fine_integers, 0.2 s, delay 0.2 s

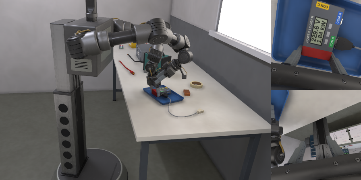R 448 -9 1014, -69 8 -72, -3 -100 -8, 60. L 425 209 825, 17 13 -98, 63 -78 0, 70. Base. Camera 522 -1374 1538, -14 90 -40, 99 17 4
44762,-915,101372,-28355,-106,11351,5973,42500,20946,82516,-28805,-10223,-3185,6965,0,0,0

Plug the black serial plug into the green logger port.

44742,-909,101346,-28369,-101,11340,5973,42517,20952,82398,-28804,-10220,-3179,8643,-1,0,0
